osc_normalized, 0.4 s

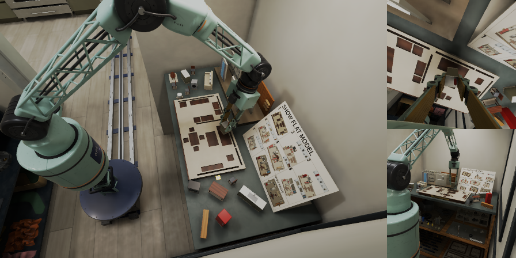R 848 -118 122, -27 -8 -96, 22 -98 2, 37. Base. Camera 540 -605 949, 14 52 -84, 96 -28 -1

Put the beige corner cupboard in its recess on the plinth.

[0.088, 0.574, -0.073, -0.010, 0.000, -0.369, 0.68, 0.000, 0.000, 0.000]
